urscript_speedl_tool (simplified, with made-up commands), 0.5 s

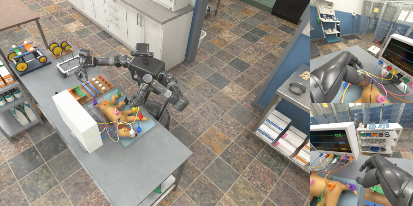R -504 1193 1224, 43 74 -52, -77 0 -64, 10, tips 15 29 125, 15 65 126, 6 44 74, -10 40 66, -21 39 60. L -123 1167 965, -70 67 -25, -28 7 96, 9, tips 15 -30 125, 15 -64 125, 6 -43 74, -10 -40 66, -21 -40 59. Base. Camera 1446, 3 76 65, 100 -5 0

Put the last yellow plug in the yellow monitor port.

right: speedl(in_tool([0.001, -0.001, 0.000, 0.00, 0.00, 0.00]), a=5)
right: rq_move(229)
right: set_thumb([0.000, 0.000, 0.000])
right: set_index([0.000, 0.000, 0.000])
right: set_middle([0.000, 0.000, 0.000])
right: set_ring([0.000, 0.000, 0.000])
right: set_little([0.000, 0.000, 0.000])
left: speedl(in_tool([-0.117, -0.030, -0.197, -0.35, -0.07, 0.26]), a=5)
left: rq_move(231)
left: set_thumb([0.000, 0.000, 0.000])
left: set_index([0.000, 0.000, 0.000])
left: set_middle([0.000, 0.000, 0.000])
left: set_ring([0.000, 0.000, 0.000])
left: set_little([0.000, 0.000, 0.000])
set_base([0.000, 0.000, 0.000])
